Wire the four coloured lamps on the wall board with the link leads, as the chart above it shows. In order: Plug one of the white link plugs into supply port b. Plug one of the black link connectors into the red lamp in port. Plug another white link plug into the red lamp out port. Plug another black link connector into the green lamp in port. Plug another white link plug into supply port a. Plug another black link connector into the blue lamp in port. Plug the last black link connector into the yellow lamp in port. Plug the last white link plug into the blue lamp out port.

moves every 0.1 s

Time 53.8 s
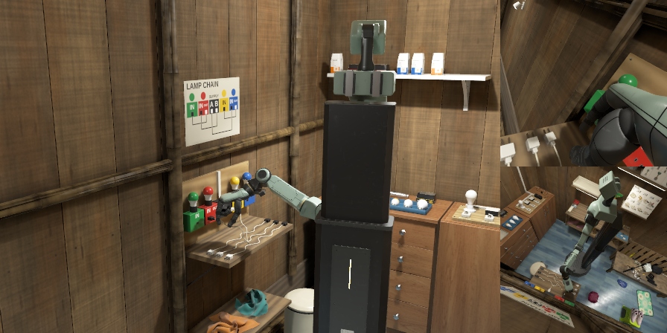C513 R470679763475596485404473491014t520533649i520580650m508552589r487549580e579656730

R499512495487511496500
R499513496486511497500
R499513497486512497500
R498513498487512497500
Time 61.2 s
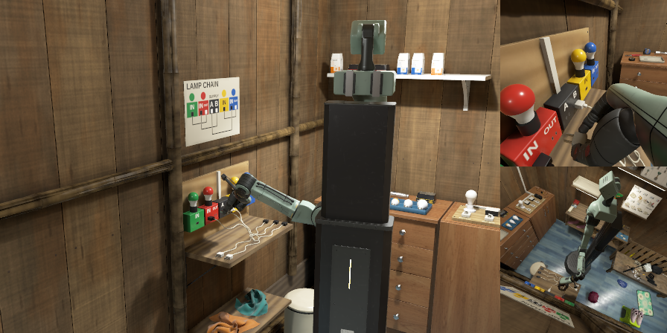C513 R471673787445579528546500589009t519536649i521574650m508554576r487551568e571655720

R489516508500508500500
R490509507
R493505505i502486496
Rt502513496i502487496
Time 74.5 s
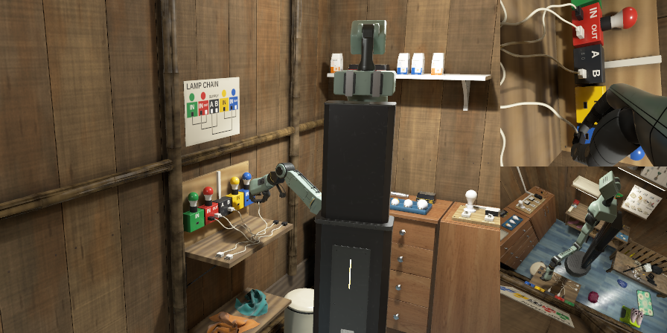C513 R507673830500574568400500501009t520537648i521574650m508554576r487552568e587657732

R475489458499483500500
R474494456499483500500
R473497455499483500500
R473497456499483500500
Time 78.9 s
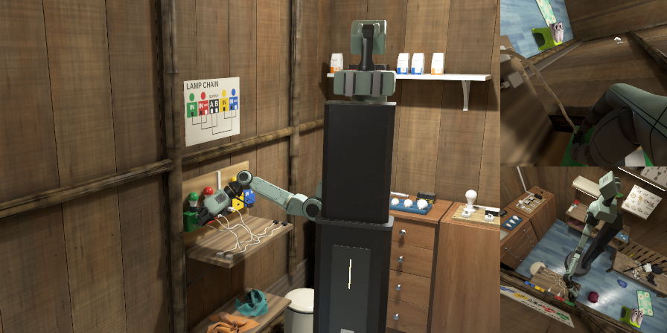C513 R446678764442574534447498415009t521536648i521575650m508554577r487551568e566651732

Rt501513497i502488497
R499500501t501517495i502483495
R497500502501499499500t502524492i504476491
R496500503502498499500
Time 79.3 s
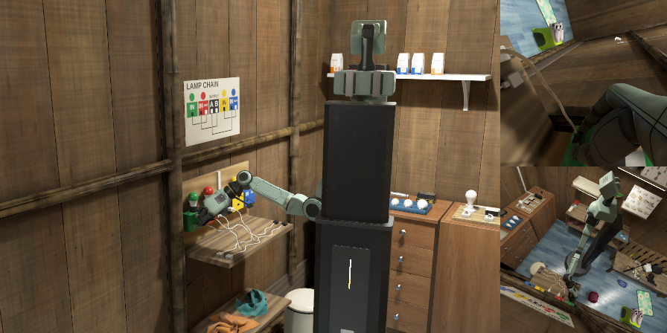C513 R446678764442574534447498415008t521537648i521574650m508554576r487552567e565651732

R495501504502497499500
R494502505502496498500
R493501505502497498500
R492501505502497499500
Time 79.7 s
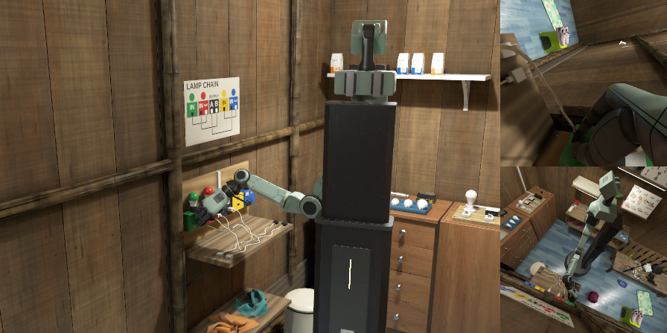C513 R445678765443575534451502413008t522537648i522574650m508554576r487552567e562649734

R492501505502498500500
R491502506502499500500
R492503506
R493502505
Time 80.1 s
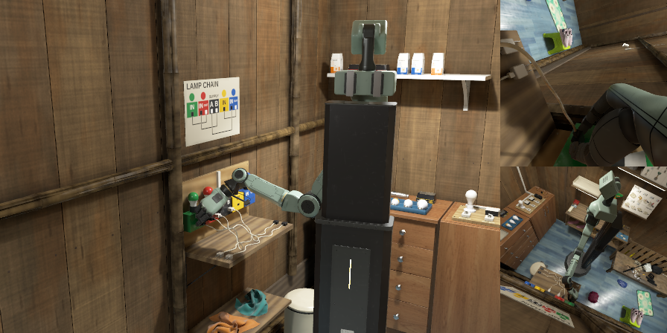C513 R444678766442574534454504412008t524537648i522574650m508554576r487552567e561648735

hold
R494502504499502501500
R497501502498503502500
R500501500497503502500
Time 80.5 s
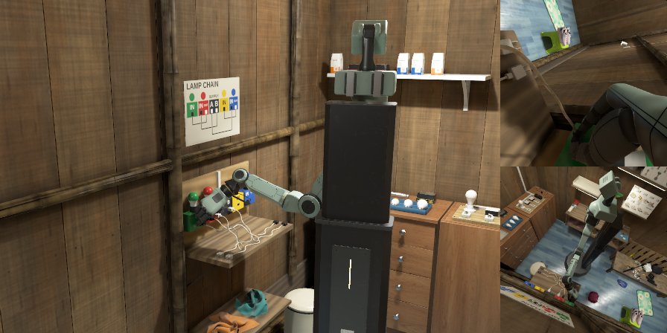C513 R444678766442574534452502413008t523537648i522574650m508554576r487552567e562649734

R501501499497503502500
R502500499498503501500
Rt501523493
R501500499t501517495i502482494
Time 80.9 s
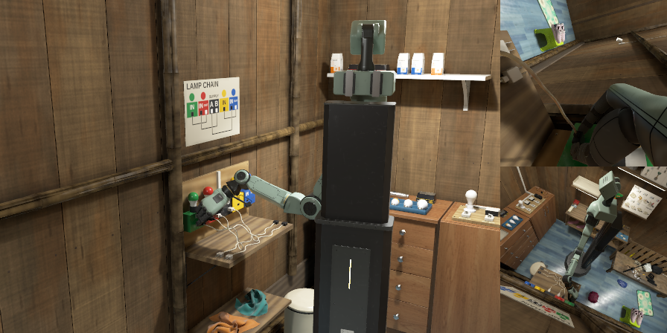C513 R444678765442574534448499414008t521537648i522574650m508554576r487552567e563650733

Rt502518495i502481494
Rt502511497i501488497m500501499
Rt501507498i501492498
Rt500502499i500498499m500500501
Rt501500500i500500499m500499501
Rt501500500
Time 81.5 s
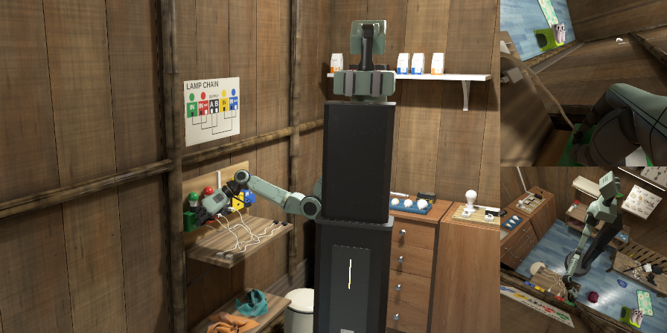C513 R444678765442574534448499414011t520535649i521576650m508554576r487552567e563650733

Rt500499500i500501500
hold
Rt500497500i500503500
hold
Rm500500501r500499501
Rt499500500m500499506r500498506
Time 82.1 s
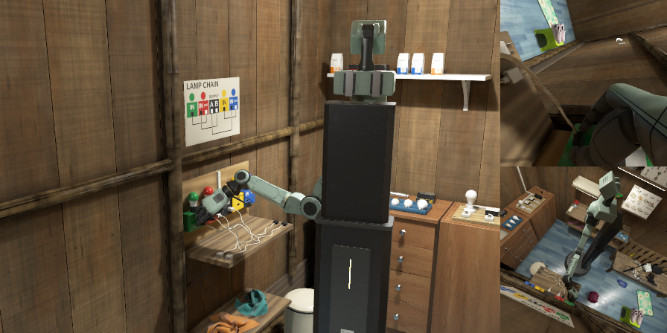C513 R444678765442574534448499414015t520532649i521579650m508553576r487552568e563650733

Rm500500507r500497508
Rm500500505r500497508
Rm500500503r500499506
Rm500500503r500500504
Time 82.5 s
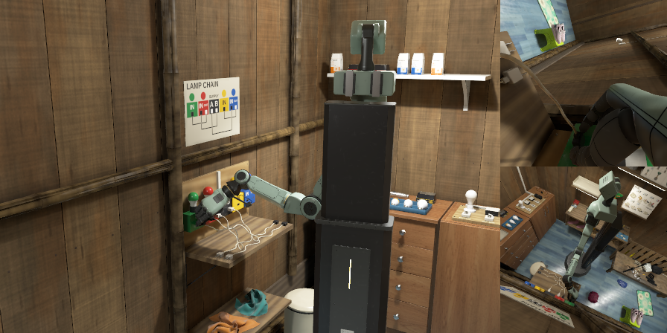C513 R444678765442574534448499414015t519532649i521579650m508553583r487548576e563650733

hold
R502498499t500502500i500498500m499500506r500500502
R507493496t500505500i500495500r500500501
R513488492499501500500
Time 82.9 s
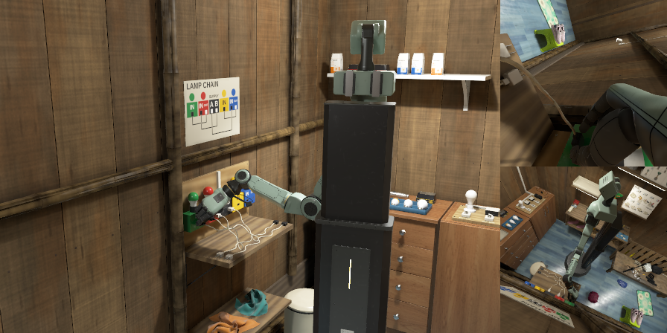C513 R445678765443575534448499414013t519533649i521578650m508553588r487548580e564650733

R518485489496504500500t500504500i500495500m500500501
R520485487492507498500t500504500i501495500
R519488488489509497500t500504500i501495500
R516491489487511497500t500504500i501495500
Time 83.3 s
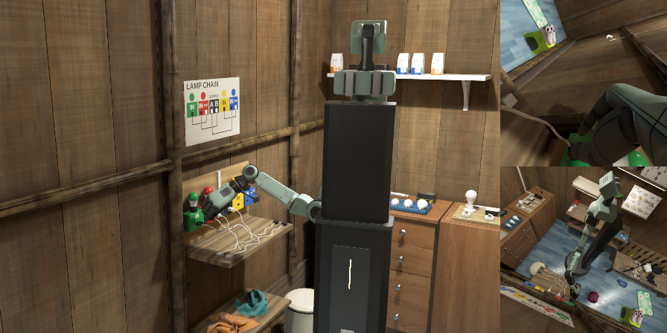C513 R454671759447579531440491420003t520539649i522571650m508552590r487548580e570653729

R514495489486512496500t500504500i500495500
R513497487485512496500t500504500i500495500
R511500485485512496500t500504500i501495500
R509501484486512497500t500504500i501495500
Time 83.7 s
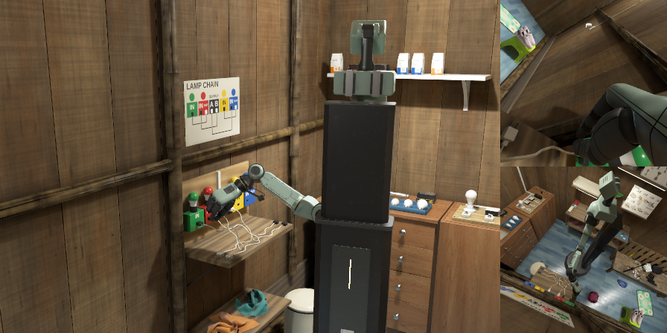C513 R460670753457588521426479436000t520544649i522565650m508552590r487548580e575656726

R508504483486512497500t499504500
R508505483486512497500t500504500
R507507483486512496500t500502499i500497499
R505507484486512496500t501508497i501490497m500500498r500500498
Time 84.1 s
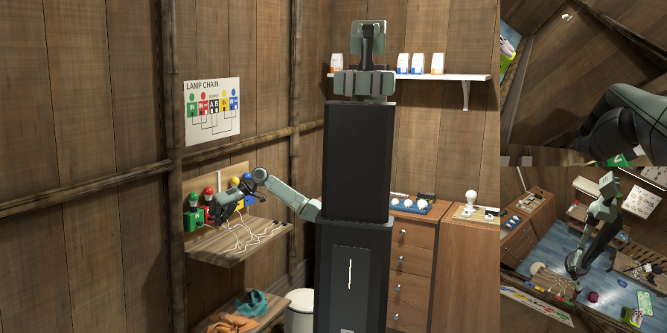C513 R464672746464593511416473454000t519547649i523563651m508552590r487548580e580658722

R505510486486512497500t501507498i501492498m500499496r500500496
R504512488486511497500t501504499i501496499
R503514492486511497500t500504499m500500496r500500496
R502516494486512497500t500504499i500498500m500500497r500501497
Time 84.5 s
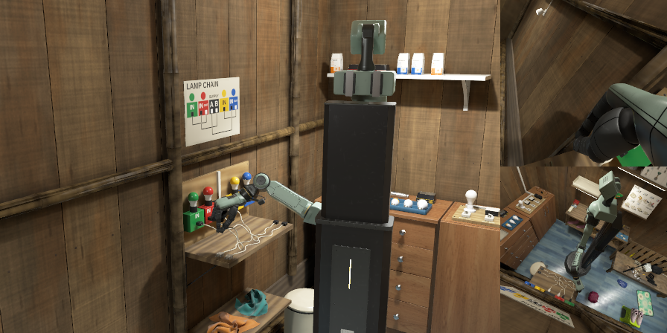C513 R466677739471595494407470479000t520547649i523561650m508552585r487549576e584659720

R502519496486512496500m500501497
R502520499486512496500
R501521501487512497500m500501500
R500522502487512497500m500500501r500500501
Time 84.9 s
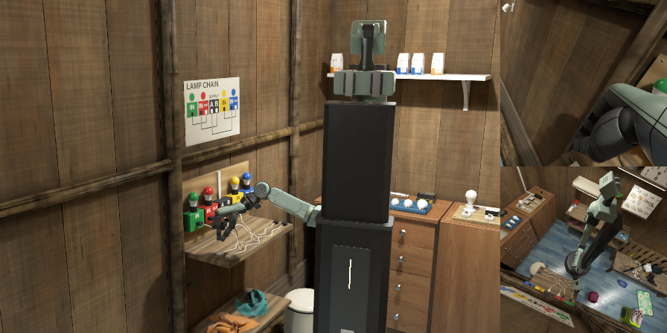C513 R467686738474594479404474503000t519547649i522562650m508553583r487550574e587659718

R501521504486512497500i501498499
R502519507486513497500
R503516511486512496500t500503499i500499500
R504513516487512496500t501511497i501491497
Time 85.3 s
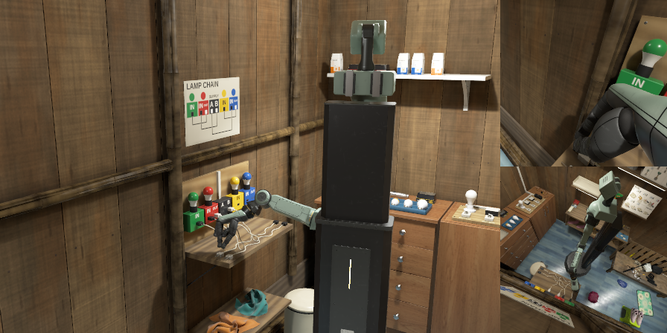C513 R468694740474589463405483526000t519546649i523560650m508553584r487550574e588660719

R505511520487512497500t502520492i503482492m500500499r500500499
R506510520487512497500t503526489i505476488m500500496r500500497
R505508518488510497500
R504506514491508497500t504527490i505477489m500500496r500501497
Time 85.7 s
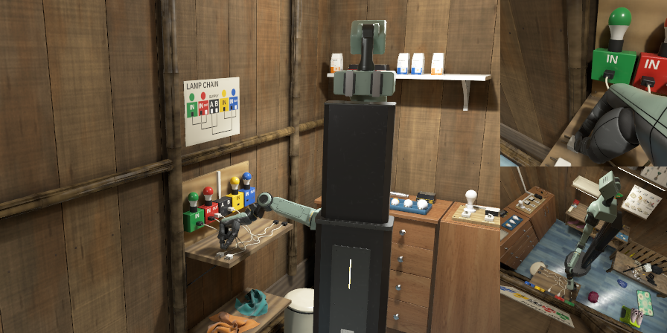C513 R470699748471582451410494544000t518548648i523559649m508553580r487550572e588659721

R503505511493507498500i505476489m500500497r500501497
R502503508495505499500m500501497r500501497
R501501504r500501497
Rm500501498
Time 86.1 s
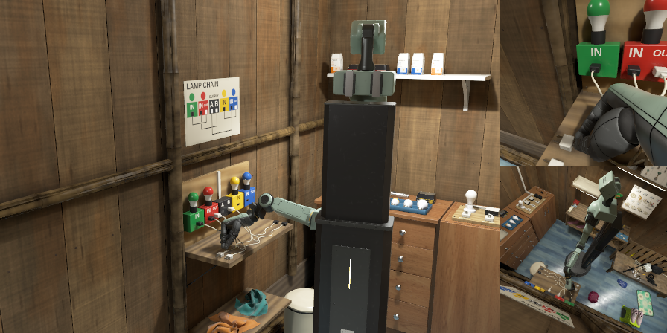C513 R470700751469579447414500551000t518548648i523560650m508553577r487551569e588659722

hold
hold
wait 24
R499500498
R497500495t503518493i503482492m500500502r500500502
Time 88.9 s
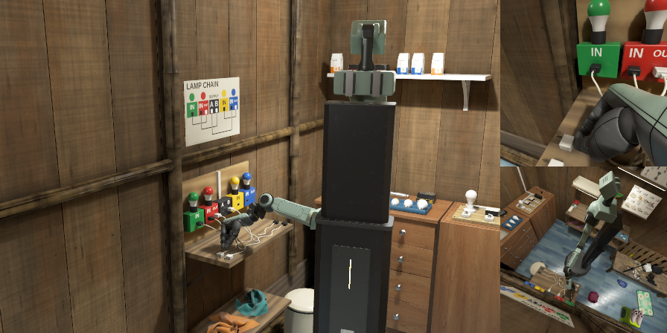C513 R470700751469579447414500550000t518548648i523560650m508554576r487551567e588659722

R497501494500501500500t502501498i500501498m500499507r500499506
R497501494t501487500i497516500m500497510r500497509
R497500494t500484501i495519501m500499510r500499507
R496500494t500486501i496515501m500500508r500499506
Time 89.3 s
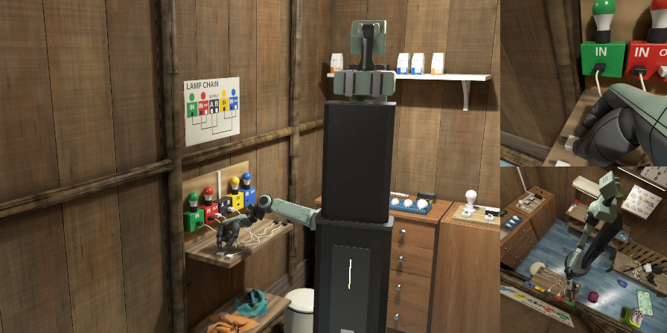C513 R469700748468579447414500551004t519539648i522573650m508551585r487549576e588659721

R496501495500501500500i498507500r500499504
R497501495m500501504r500499503
R498503496i500501500
R499506498
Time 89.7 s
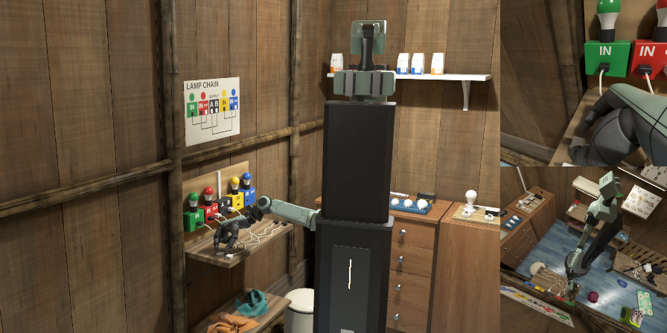C513 R467701746468579447415500552014t519533649i520579650m508553591r487548580e588659720

R499508498
R499509498
R500508499m500500499
R500505499m500500498
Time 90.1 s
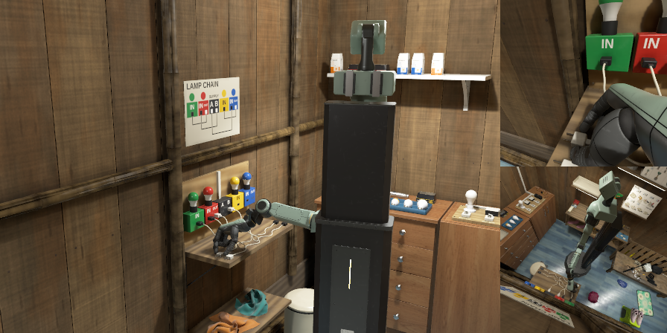C513 R467705746468579447415500552015t519533649i520580650m508553592r487548580e588659720

hold
R500501500
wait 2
Rt499501500i500498500
Rt499504500i500495500
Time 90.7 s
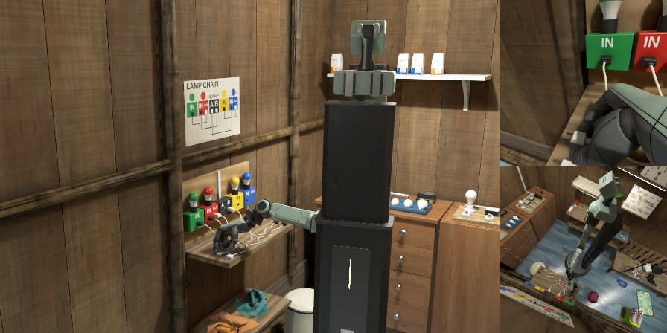C513 R467705746468579447415500552015t520533649i520579650m508553590r487548580e588659720

Ri500495500
Rt500505500i501494500
Rt499501500i500498500
Rt500507498i501492498m500500499r500500499
Rt500514497i502486496m500499496r500500496
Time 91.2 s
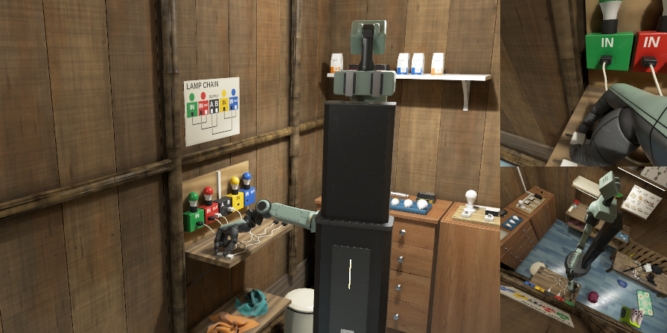C513 R467705746468579447415500552010t520535649i521575651m508553590r487548580e588659720

Rt501518495i503483494
Rm500500496r500500496
Rm500500496r500500497
Rm500500496r500500497
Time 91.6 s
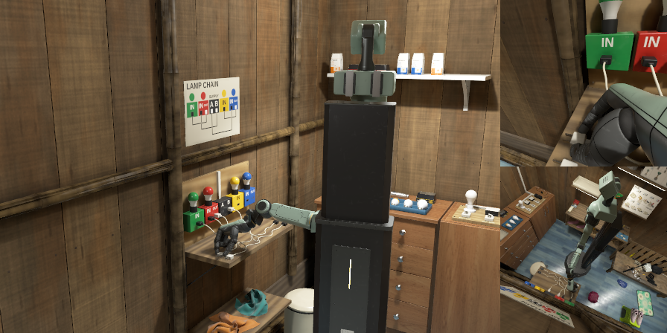C513 R467705746468579447415500552008t520536649i521573650m508553584r487548575e588659720

Rm500500496r500500497
Rm500500496r500501497
R500499500
R502493504m500500496r500501497
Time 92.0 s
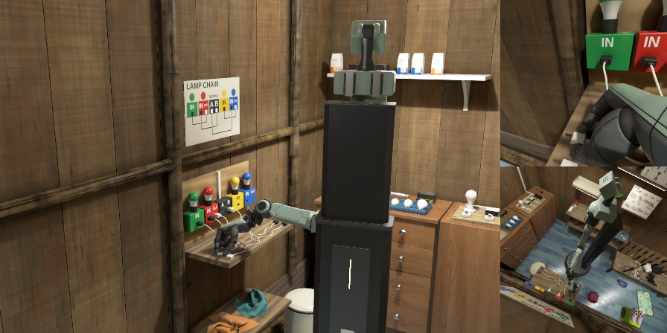C513 R467705746468579447415500552008t520536649i521573650m508553580r487549571e588659720

R504485508500501500500t500514496i502486496r500501497
R506476510500504500500t500509498i501491498m500501497
R507469508500508500500t500508498i501492498r500502498
R507462506500512500500t501509498i502490498
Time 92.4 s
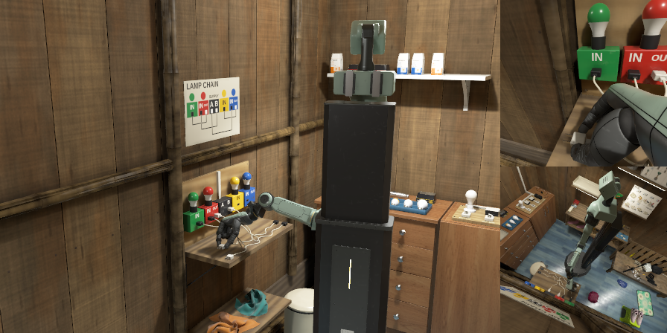C513 R469695750464579450418500558009t520536649i521574651m508553576r487551568e590660719

R506458505500516500500t501511497i502488496
R505456504500517500500t501513497i502487496
R505456505500518500500t501514496i502485495
R505455505500518500500t501516496i502484495
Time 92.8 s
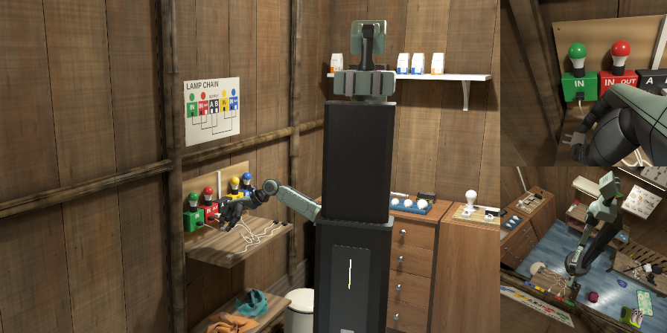C513 R471676753453579461436499577009t519536649i521574650m508554576r487552567e593661716

R505456504500517500500
R504458505500517500500
R505461508500518500500
R505467512500518500500
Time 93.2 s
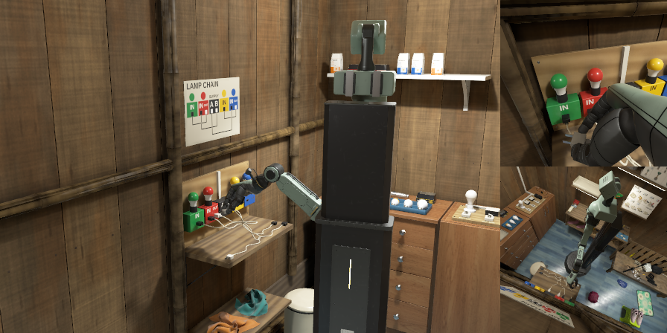C513 R473660755444579473455499589009t519536649i521574650m508554576r487552567e590660716

R506475517500518499500
R506483522500518499500
R507490527500518500500
R508498532500517500500
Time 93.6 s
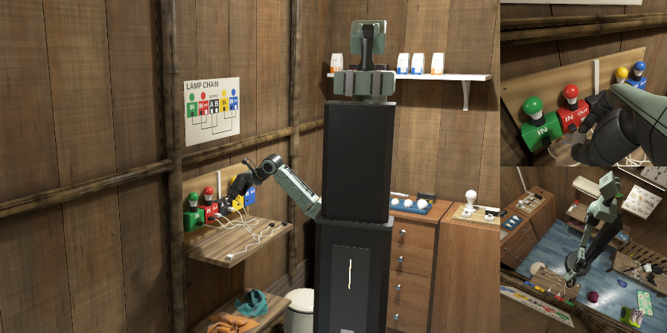C513 R476650766439578491485500599009t519536649i521574650m508554576r487552567e584659718

R508505536500518499500t502514496i503486496
R508510538500518499500t502516496i503484495
R508512539500518500500t502516495
R507515536500518500500
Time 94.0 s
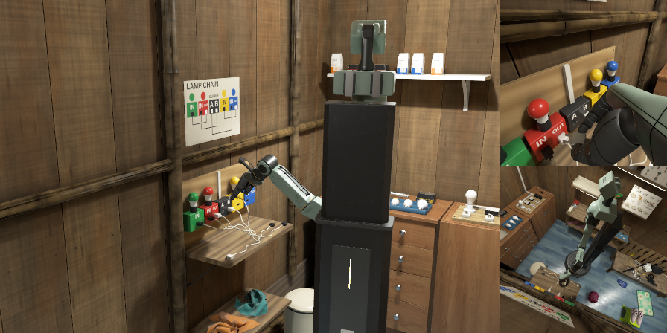C513 R480653783439579507511501599008t519536649i522574650m508554576r487552567e581658720

R505519533501518500500
R501524528501518500500
R498529522501518499500
R495533515501517499500
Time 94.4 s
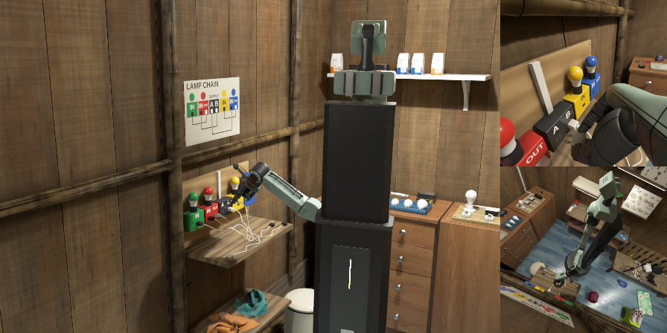C513 R481664797443579523537500593008t519537648i522574650m508554576r487552567e577657722

R493534510500516500500
R492530508500513500500
R490522508500509500500
R490513507
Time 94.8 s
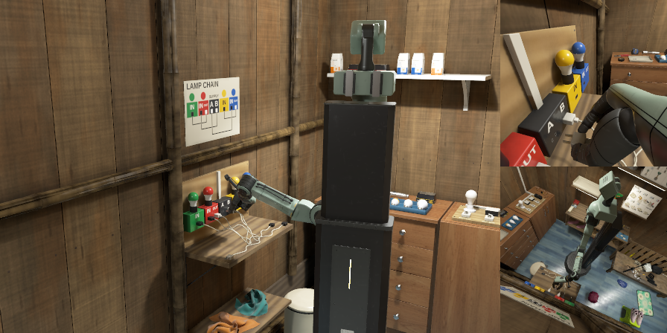C513 R478675801448579533554500584008t519537648i522574650m508554576r487552567e571655724

R492506505
R497502503
R499500501t502511497i501488496
Rt501507499i500492498
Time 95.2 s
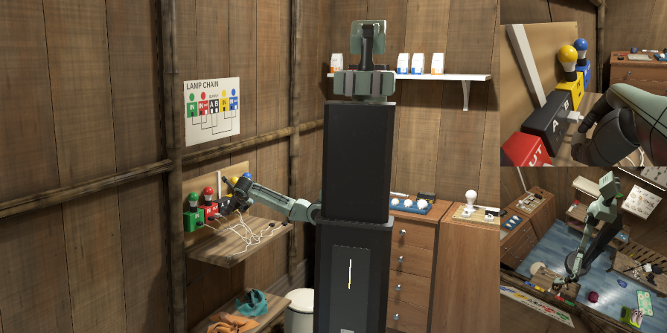C513 R475678803449579534555500583008t519536649i522574650m508554576r487552567e569654725

hold
Rr500500501
Rm500500501
R499500501501501502500
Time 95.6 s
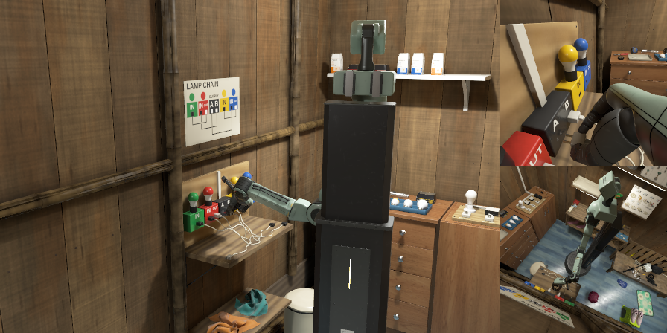C513 R475678803449579534555500583009t520536649i521574651m508554576r487552568e569654725

R497501502501503505500
R497501501501502504500
R498500501501501502500
R498500501
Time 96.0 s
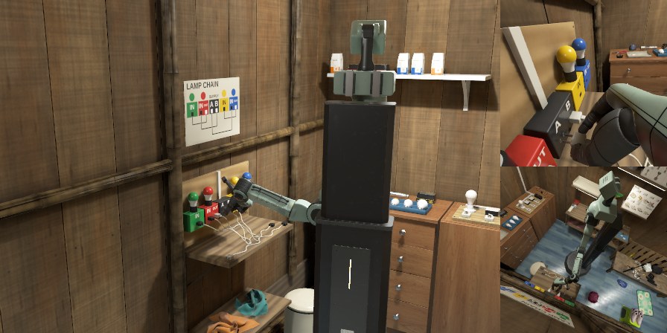C513 R474678804446575537558502582009t520536649i521574651m508554577r487552568e569654724

R498500501
R498500501
R498500501
R499499501
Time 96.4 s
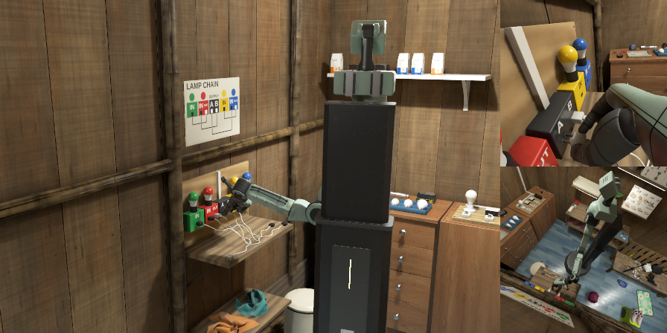C513 R473678804446575537558502582009t520536649i521574651m508554577r487552568e568653725

R500499500
R500500500
R501502501
R500501501499500499500
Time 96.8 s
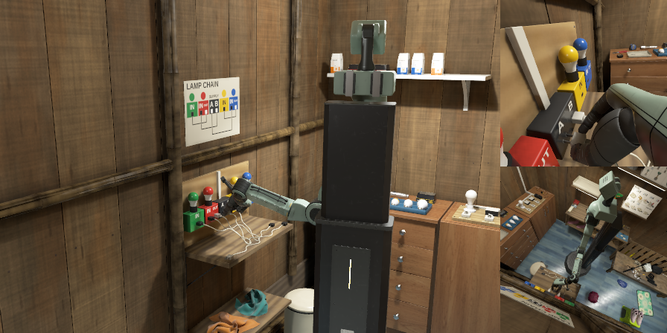C513 R473679804446575537558502582009t519536649i521574651m508554577r487552568e567653725

R499499501499500498500
R498497501498500498500
R498498501498500497500
R498498501
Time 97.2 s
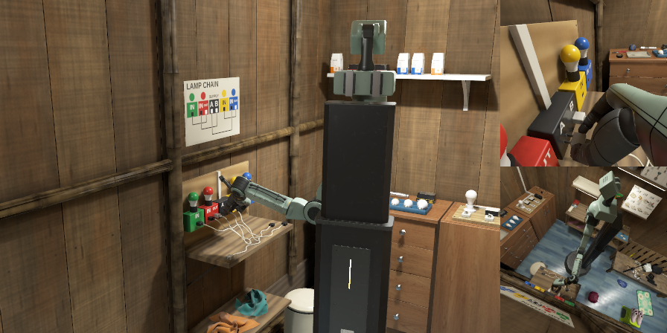C513 R472678805448578535558502582009t519536649i521574651m508554577r487552568e565652726

hold
hold
R498500501499502501500
R495500502498503502500t501511497i502488497
